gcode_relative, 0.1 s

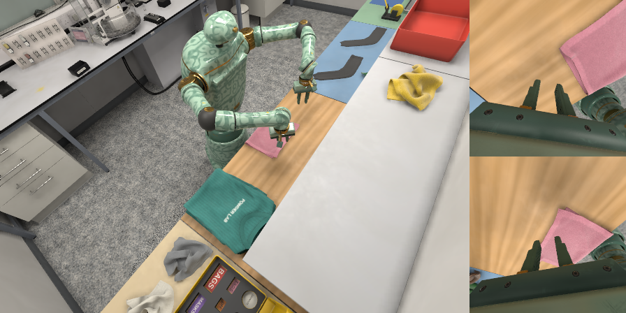R 567 -154 137, -4 24 -97, -79 -61 -12, 28. L 516 149 117, 3 -9 -100, -76 -65 4, 30. Base. Camera 887 -790 1054, -42 39 -82, 80 59 -12

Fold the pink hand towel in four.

T1 G91 G1 X-2.8 Y13.7 Z-3.5 A-1.3 B-0.6 C3.5 S45.9
T2 G91 G1 X-9.2 Y-4.8 Z-2.3 A-0.1 B-0.2 C3.4 S40.2
